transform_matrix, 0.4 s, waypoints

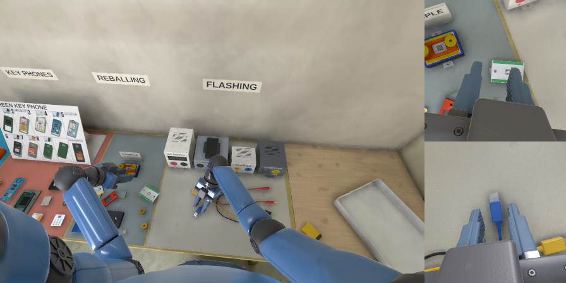R 379 84 35, -48 29 -83, 53 85 0, 32. L 430 379 178, 48 -28 -83, -50 -86 0, 33. Base. Camera 103 7 896, 59 5 -81, 9 -100 0
right matrix: -0.702 0.527 -0.479 0.379 0.438 0.850 0.293 0.084 0.561 -0.005 -0.828 0.035; gripper: 0.032
left matrix: 0.715 -0.503 0.485 0.430 -0.416 -0.864 -0.283 0.379 0.561 0.001 -0.828 0.178; gripper: 0.033
base: 0.000 0.000 0.000

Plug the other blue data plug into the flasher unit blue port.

right matrix: -0.697 0.539 -0.473 0.375 0.446 0.842 0.302 0.087 0.561 -0.001 -0.828 0.018
